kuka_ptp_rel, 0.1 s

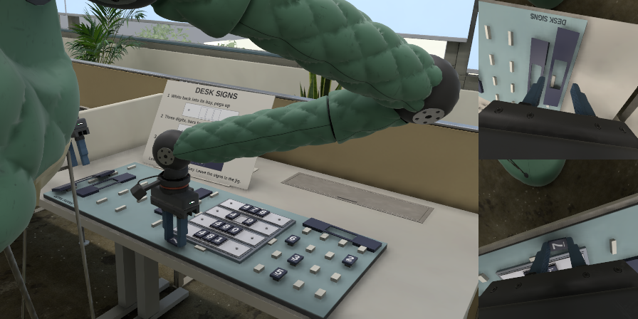R joints 53 57 -100 128 47 -73 116, 445 -221 32, 0 0 -100, 59 81 0, 33. L joints 61 39 -84 90 84 -71 16, 762 134 78, -15 -26 -95, 49 81 -30, 51. Torso joints 817. Camera -483 -436 560, 94 8 -34, 9 -100 3

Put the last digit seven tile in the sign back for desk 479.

R: PTP_REL {A1 1.20, A2 0.72, A3 -0.14, A4 0.49, A5 1.07, A6 -0.01, A7 -4.00}
R: GRIP(27.1)
